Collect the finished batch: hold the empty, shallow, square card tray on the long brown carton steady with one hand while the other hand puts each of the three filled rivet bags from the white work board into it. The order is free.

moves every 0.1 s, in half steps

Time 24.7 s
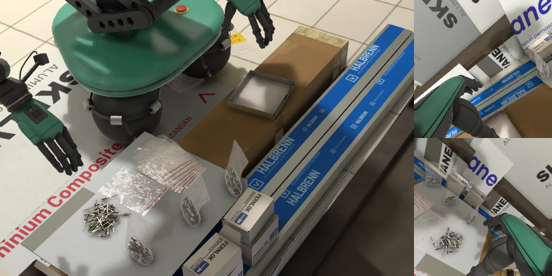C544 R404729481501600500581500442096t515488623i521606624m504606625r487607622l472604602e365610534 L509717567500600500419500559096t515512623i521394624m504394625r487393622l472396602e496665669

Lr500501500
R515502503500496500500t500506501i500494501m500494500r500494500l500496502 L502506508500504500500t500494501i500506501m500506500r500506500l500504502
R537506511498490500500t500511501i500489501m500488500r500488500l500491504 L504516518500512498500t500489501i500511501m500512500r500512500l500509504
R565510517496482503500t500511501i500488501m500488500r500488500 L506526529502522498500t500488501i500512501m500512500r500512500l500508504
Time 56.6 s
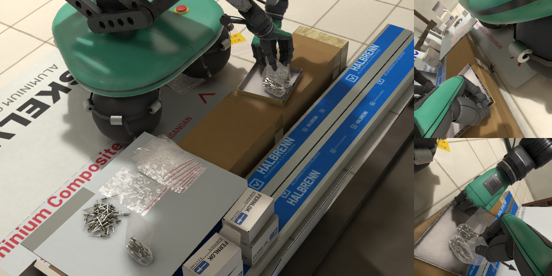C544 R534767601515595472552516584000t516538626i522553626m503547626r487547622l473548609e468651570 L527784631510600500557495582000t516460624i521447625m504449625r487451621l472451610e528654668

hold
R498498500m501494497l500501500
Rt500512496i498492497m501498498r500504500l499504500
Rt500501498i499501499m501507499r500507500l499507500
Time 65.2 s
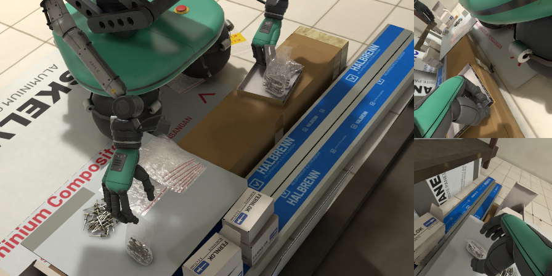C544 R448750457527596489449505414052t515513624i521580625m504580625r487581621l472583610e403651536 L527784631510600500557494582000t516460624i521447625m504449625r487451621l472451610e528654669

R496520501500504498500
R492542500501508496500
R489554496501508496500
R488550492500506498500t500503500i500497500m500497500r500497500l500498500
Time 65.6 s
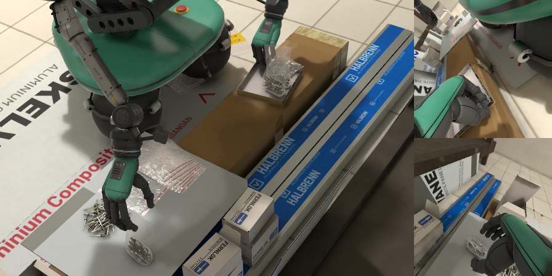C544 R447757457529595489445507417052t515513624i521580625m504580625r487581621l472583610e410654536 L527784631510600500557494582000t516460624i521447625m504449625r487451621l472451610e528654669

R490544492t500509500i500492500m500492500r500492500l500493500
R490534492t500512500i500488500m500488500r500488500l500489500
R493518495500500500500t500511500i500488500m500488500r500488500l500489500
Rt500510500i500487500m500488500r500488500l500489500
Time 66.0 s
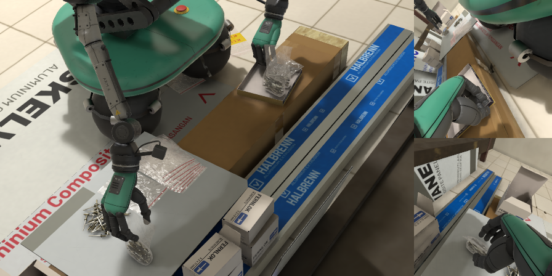C544 R445765455529595488444507417030t515524624i521569626m504569625r487569622l472573610e424654533 L527784631510600500557494582000t516460624i521447625m504449625r487451621l472451610e528654669

Rt500509500i500488500m500488500r500488500l500488500
Rt500503500i500494500m500495500r500495500l500494500
Rt500503500i500494500m500494500r500495500l500494500
Rt500503500i500494500m500495500r500495500l500494500
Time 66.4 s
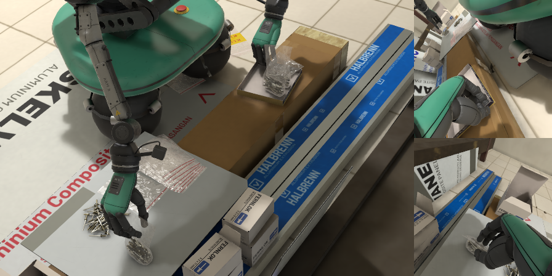C544 R445765455529595488444507417013t515531624i521559626m504559626r487559622l472562610e424654533 L527784631510600500557494582000t516460624i521447625m504449625r487451621l472451610e528654669

Rt500504500i500494500l500494500
Rt500505500i500493499m500494499r500494500l501493499
Rt500505500i500493499m500494500r500494500l501493499
Rt500505500i500494499m500495500r500494500
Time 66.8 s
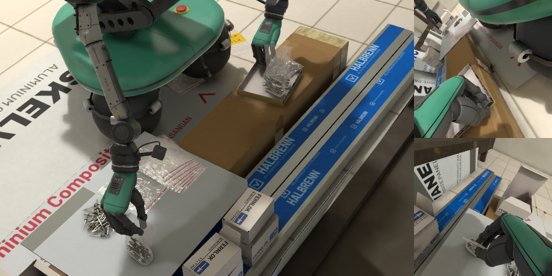C544 R445765455529595488444507417003t515535624i521552626m504553625r487553622l472555609e424654533 L527784631510600500557494582000t516460624i521447625m504449625r487451621l472451610e528654669

Rt500506500m500495500r500495500l500495500
Rt500507500
Rt500507498i499496499m500498499
Rt501514496i499493497m500496498
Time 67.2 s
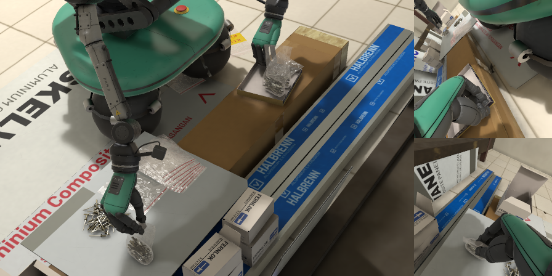C544 R445765455529595488444507417000t513536626i521549625m504549626r487547622l472549609e424654533 L527784631510600500557494582000t516460624i521447625m504449625r487451621l472451610e528654669

Rt503519493i499490496m501494497
Rt503520493
hold
hold
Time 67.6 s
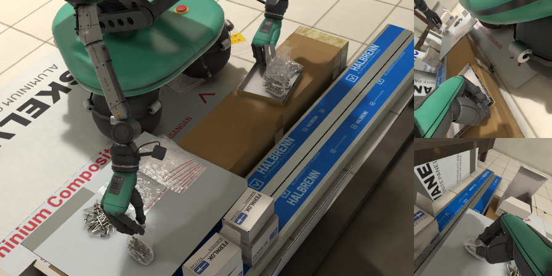C544 R445765455529595488444507417000t514537625i523550626m504550627r487547622l472549609e424654533 L527784631510600500557494582000t516460624i521447625m504449625r487451621l472451610e528654669

hold
hold
Rt504518494
hold
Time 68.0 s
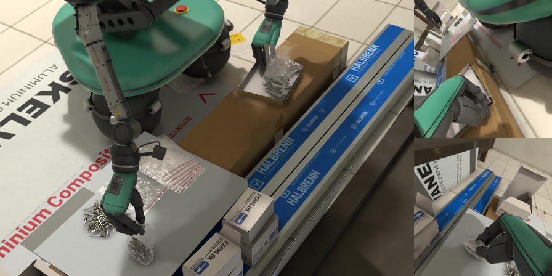C544 R445765455529595488444507417000t512538625i523550626m504552628r487547622l472549609e424654533 L527784631510600500557494582000t516460624i521447625m504449625r487451621l472451610e528654669

R500484500
R500468500
R496456501
R498450500
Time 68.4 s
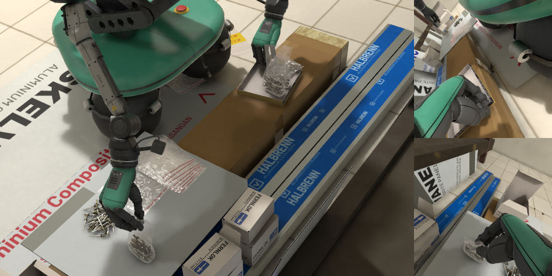C544 R445759455529595488444507417000t513537625i523550626m504552628r487547622l472549609e414654535 L527784631510600500557494582000t516460624i521447625m504449625r487451621l472451610e528654669

R500454502
R500462502e462488496
R500478500
R500490500
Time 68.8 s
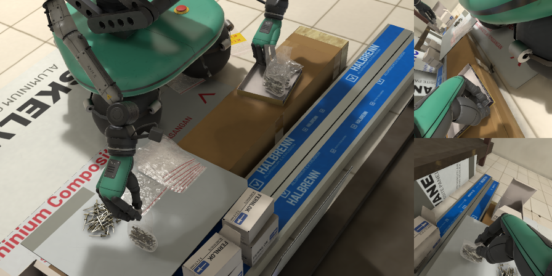C544 R445752455529595488444507417000t513538625i523550626m504552628r487547622l472549609e405652535 L527784631510600500557494582000t516460624i521447625m504449625r487451621l472451610e528654669

hold
hold
hold
hold
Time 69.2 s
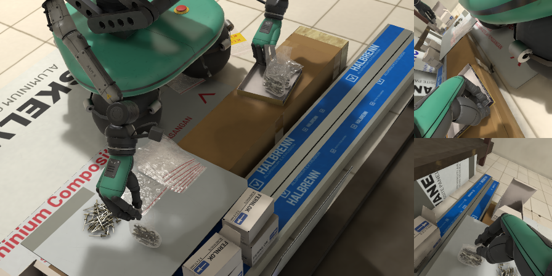C544 R445752455529595488444507417000t512537625i523549625m504552628r487547622l472549609e404652535 L527784631510600500557494582000t516460624i521447625m504449625r487451621l472451610e528654669

hold
Ri497490496
hold
hold
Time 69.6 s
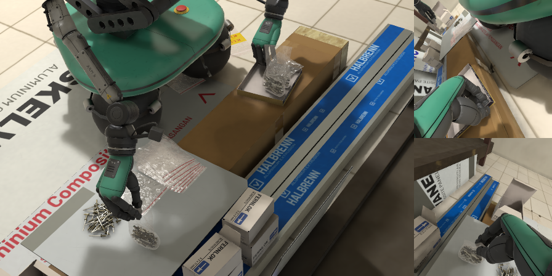C544 R445752455529595488444507417000t512537625i522549625m504552628r487547622l472549609e404652535 L527784631510600500557494582000t516460624i521447625m504449625r487451621l472451610e528654669

hold
hold
hold
hold
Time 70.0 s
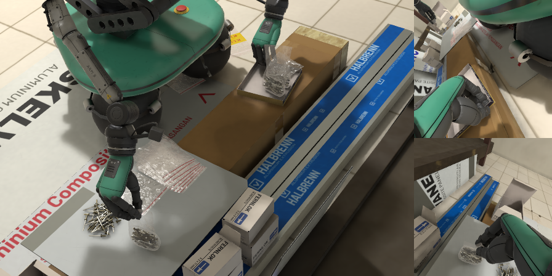C544 R445752455529595488444507417000t512537625i522549625m504551627r487547622l472549609e404652535 L527784631510600500557494582000t516460624i521447625m504449625r487451621l472451610e528654669

hold
hold
hold
hold
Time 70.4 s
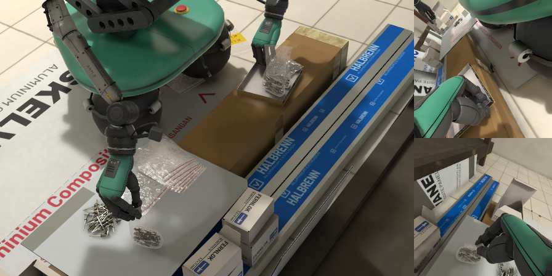C544 R445752455529595488444507417000t512538625i521548625m504552628r487547622l472549609e404652535 L527784631510600500557494582000t516460624i521447625m504449625r487451621l472451610e528654669

hold
hold
hold
hold
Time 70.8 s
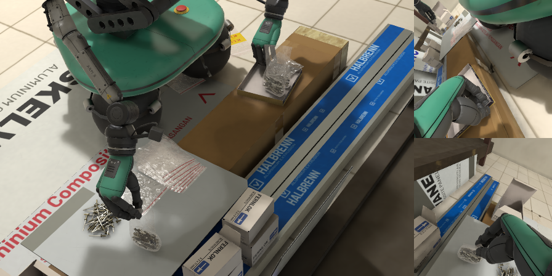C544 R445752455529595488444507417000t511535626i521547624m504550627r487547622l472549609e405652535 L527784631510600500557494582000t516460624i521447625m504449625r487451621l472451610e528654669

hold
hold
hold
hold
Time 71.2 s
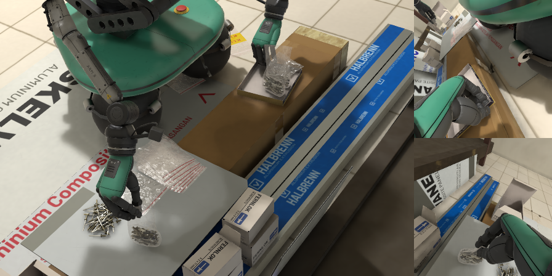C544 R445752455529595488444507417000t509534626i521545624m504550627r487547622l472549609e404652535 L527784631510600500557494582000t516460624i521447625m504449625r487451621l472451610e528654669

hold
hold
hold
hold
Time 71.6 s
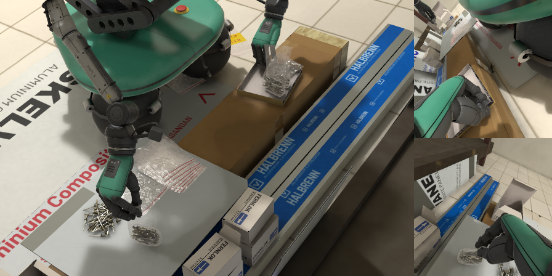C544 R445752455529595488444507417000t509535625i521544623m504551627r487547622l472549609e404652535 L527784631510600500557494582000t516460624i521447625m504449625r487451621l472451610e528654669

hold
hold
hold
hold
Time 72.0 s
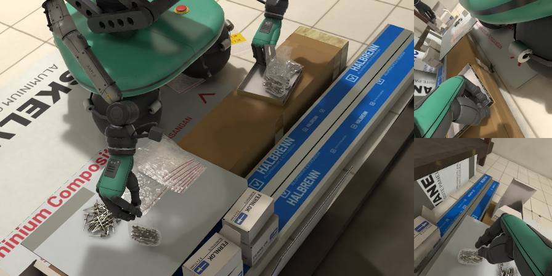C544 R445752455529595488444507417000t508537625i521545624m504552628r487548622l472549609e404652535 L527784631510600500557494582000t516460624i521447625m504449625r487451621l472451610e528654669

hold
hold
hold
hold
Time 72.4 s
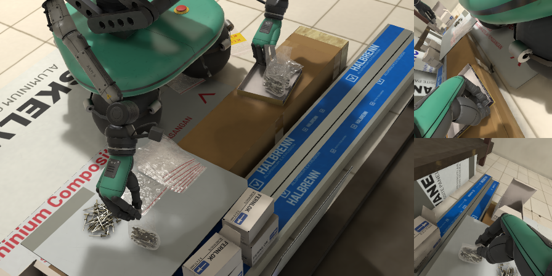C544 R445752455529595488444507417000t512538625i522550626m504552628r487547622l472549609e404652535 L527784631510600500557494582000t516460624i521447625m504449625r487451621l472451610e528654669

hold
hold
hold
hold
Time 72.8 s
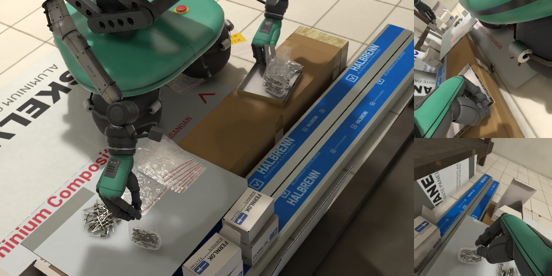C544 R445752455529595488444507417000t510538625i522549625m504552628r487547622l472549609e404652535 L527784631510600500557494582000t516460624i521447625m504449625r487451621l472451610e528654669

hold
hold
hold
hold
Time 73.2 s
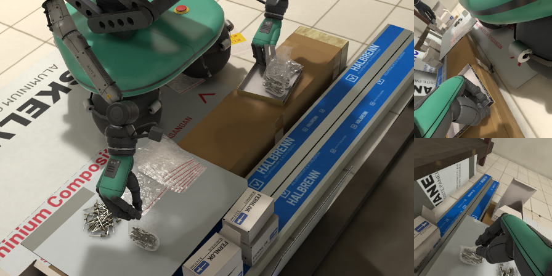C544 R445752455529595488444507417000t512537625i522549625m504550627r487547622l472549609e404652535 L527784631510600500557494582000t516460624i521447625m504449625r487451621l472451610e528654669

hold
hold
hold
hold
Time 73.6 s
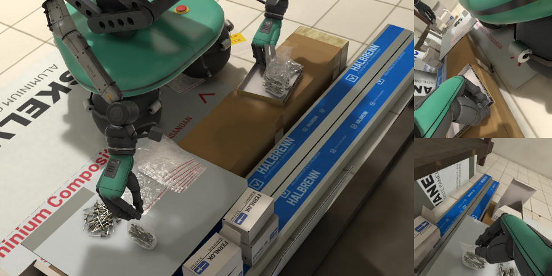C544 R445752455529595488444507417000t516535626i521549625m504551627r487547622l472549609e404652535 L527784631510600500557494582000t516460624i521447625m504449625r487451621l472451610e528654669

hold
hold
hold
hold
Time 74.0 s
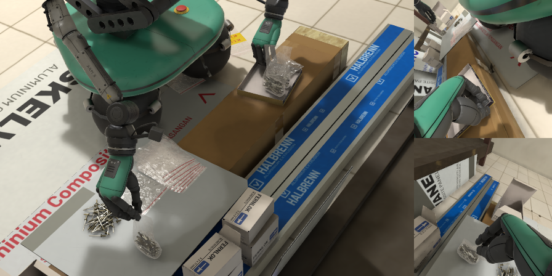C544 R445752455529595488444507417000t512538625i522552626m504551627r487547622l472549609e405652535 L527784631510600500557494582000t516460624i521447625m504449625r487451621l472451610e528654669

hold
hold
hold
hold
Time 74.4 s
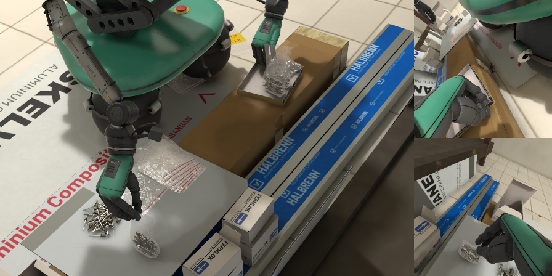C544 R445752455529595488444507417000t512538625i522552626m504551628r487547622l472549609e405652535 L527784631510600500557494582000t516460624i521447625m504449625r487451621l472451610e528654669

hold
hold
hold
hold
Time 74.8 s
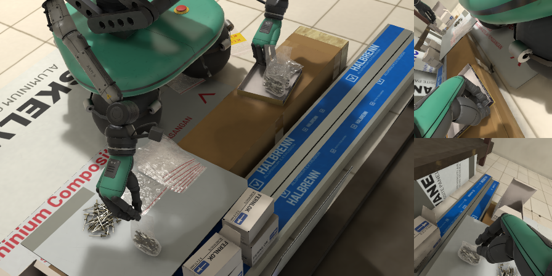C544 R445752455529595488444507417000t512539625i522552626m504552628r487547622l472549609e405652535 L527784631510600500557494582000t516460624i521447625m504449625r487451621l472451610e528654669

hold
hold
hold
hold
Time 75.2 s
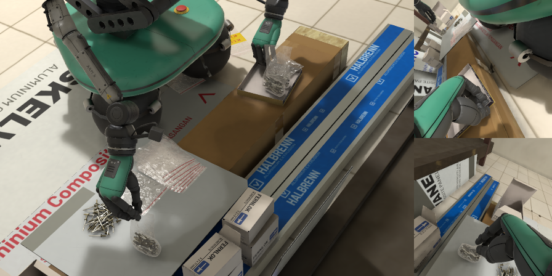C544 R445752455529595488444507417000t514539625i522552626m504551627r487547622l472549609e405652535 L527784631510600500557494582000t516460624i521447625m504449625r487451621l472451610e528654669

hold
hold
hold
hold
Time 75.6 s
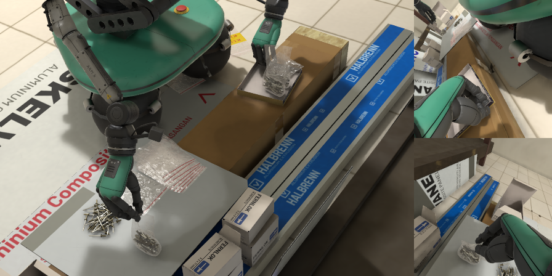C544 R445752455529595488444507417000t516538625i522553626m504549626r487547622l472549609e405652535 L527784631510600500557494582000t516460624i521447625m504449625r487451621l472451610e528654669

hold
hold
hold
hold
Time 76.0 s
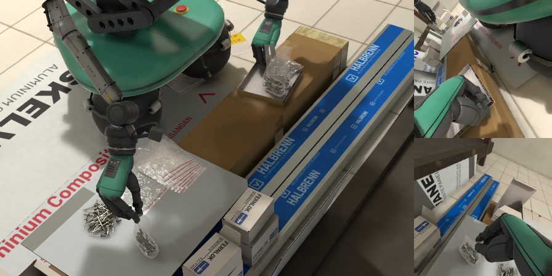C544 R445752455529595488444507417000t519540625i523555627m504547625r487547622l472549609e404652535 L527784631510600500557494582000t516460624i521447625m504449625r487451621l472451610e528654669

hold
hold
Ri497483494
hold
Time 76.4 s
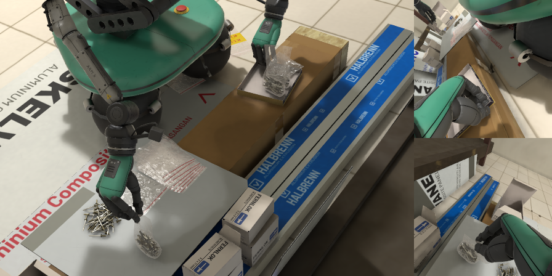C544 R445752455529595488444507417000t519541624i523556627m504549627r487547622l472549609e405652535 L527784631510600500557494582000t516460624i521447625m504449625r487451621l472451610e528654669

hold
hold
hold
hold
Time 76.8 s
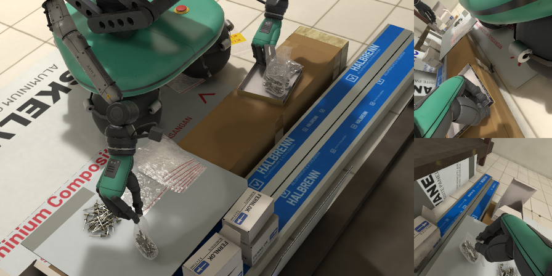C544 R445752455529595488444507417000t519543624i523558628m504549627r487547622l472549609e405652535 L527784631510600500557494582000t516460624i521447625m504449625r487451621l472451610e528654669

hold
hold
hold
hold
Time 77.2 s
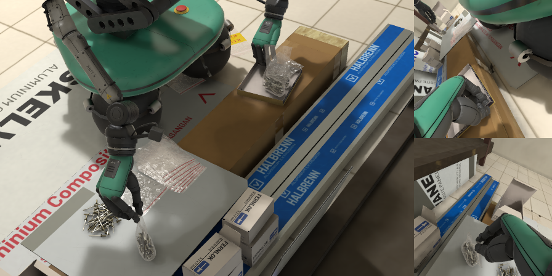C544 R445752455529595488444507417000t518541624i522556627m504549626r487547622l472549609e404652535 L527784631510600500557494582000t516460624i521447625m504449625r487451621l472451610e528654669

hold
hold
hold
hold
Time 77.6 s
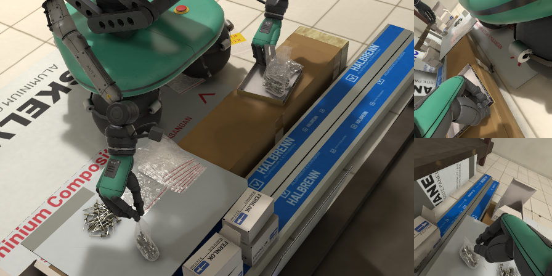C544 R445752455529595488444507417000t519538625i521553626m505544624r487547622l472549609e405652535 L527784631510600500557494582000t516460624i521447625m504449625r487451621l472451610e528654669

hold
hold
hold
hold
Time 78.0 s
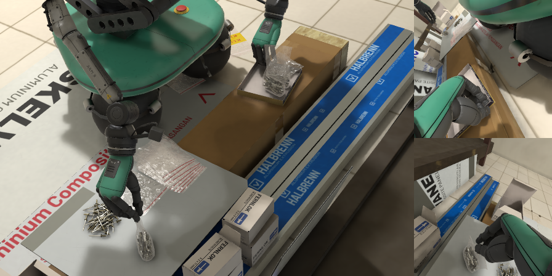C544 R445752455529595488444507417000t517540625i522555627m505545625r487547622l472549609e404652535 L527784631510600500557494582000t516460624i521447625m504449625r487451621l472451610e528654669

hold
hold
hold
hold
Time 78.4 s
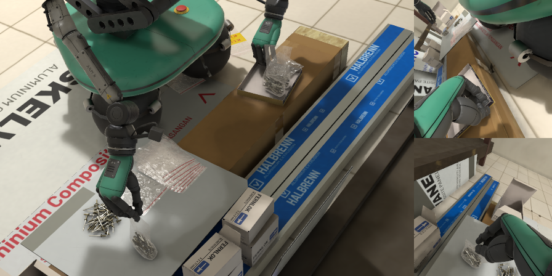C544 R445752455529595488444507417000t517539625i522554627m505543624r487547622l472549609e404652535 L527784631510600500557494582000t516460624i521447625m504449625r487451621l472451610e528654669

hold
hold
hold
hold
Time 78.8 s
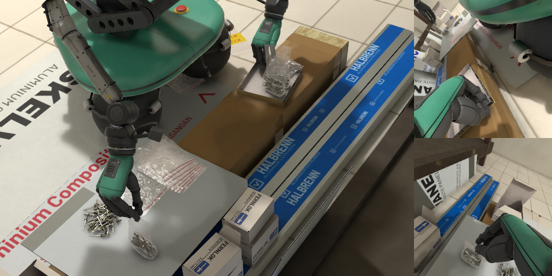C544 R445752455529595488444507417000t515539625i522554627m505543623r487547622l472549609e404652535 L527784631510600500557494582000t516460624i521447625m504449625r487451621l472451610e528654669

hold
hold
hold
hold
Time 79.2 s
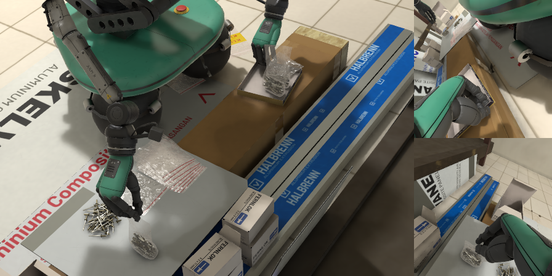C544 R445752455529595488444507417000t515539625i522554627m505543624r487547622l472549609e404652535 L527784631510600500557494582000t516460624i521447625m504449625r487451621l472451610e528654669

hold
hold
hold
hold
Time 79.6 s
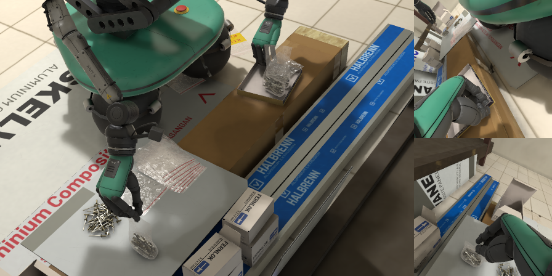C544 R445752455529595488444507417000t516539625i522554627m505543624r487547622l472549609e404652535 L527784631510600500557494582000t516460624i521447625m504449625r487451621l472451610e528654669

hold
hold
hold
hold
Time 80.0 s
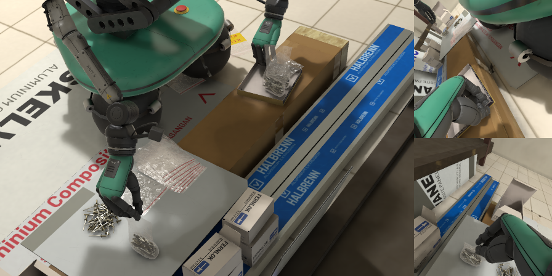C544 R445752455529595488444507417000t515538625i521552626m505543623r487547622l472549609e404652535 L527784631510600500557494582000t516460624i521447625m504449625r487451621l472451610e528654669

hold
hold
hold
hold
